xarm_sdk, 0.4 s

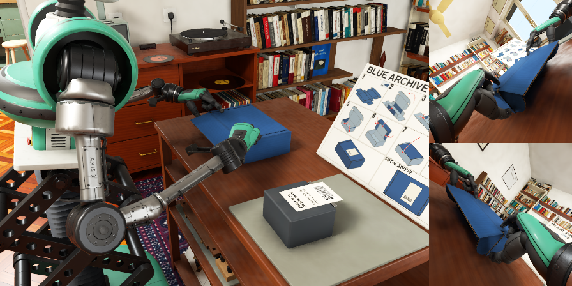R 473 -116 788, 49 45 -75, 50 56 66, 45, tips 15 6 124, 15 89 125, 6 44 74, -10 40 66, -21 39 60. L 483 128 788, 49 -48 -73, -48 55 -68, 44, tips 15 -7 125, 14 -89 125, 7 -44 72, -9 -40 64, -21 -39 58. Base. Camera -4 -962 1298, 37 81 -46, 91 -42 -2
right.set_servo_cartesian([473.2, -115.9, 787.5, 138.4, 2.8, 135.5])
right.set_gripper_position(402)
right.move_thumb(14.9, 6.1, 124.4)
right.move_index(14.7, 89.4, 124.9)
right.move_middle(6.2, 43.8, 73.9)
right.move_ring(-10.0, 40.2, 65.8)
right.move_little(-21.4, 39.5, 59.7)
left.set_servo_cartesian([482.6, 128.0, 787.5, -136.9, 2.1, -137.0])
left.set_gripper_position(389)
left.move_thumb(14.7, -7.4, 124.8)
left.move_index(14.5, -89.0, 125.5)
left.move_middle(6.6, -43.5, 72.3)
left.move_ring(-9.5, -40.3, 64.4)
left.move_little(-21.4, -39.3, 58.0)
base.move(0.0, 0.0, 0.0)

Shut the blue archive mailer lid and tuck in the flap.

right.set_servo_cartesian([472.7, -114.1, 793.1, 152.9, 0.4, 131.0])
right.set_gripper_position(383)
right.move_thumb(15.0, 5.8, 124.3)
right.move_index(15.4, 84.9, 125.5)
right.move_middle(6.2, 43.8, 74.1)
right.move_ring(-10.1, 40.2, 65.7)
right.move_little(-20.8, 39.5, 59.0)
left.set_servo_cartesian([480.2, 126.7, 794.0, -152.2, 0.0, -133.7])
left.set_gripper_position(397)
left.move_thumb(14.7, -5.4, 124.8)
left.move_index(15.2, -86.2, 125.3)
left.move_middle(6.6, -43.7, 74.4)
left.move_ring(-9.5, -39.9, 65.9)
left.move_little(-21.3, -38.9, 59.6)
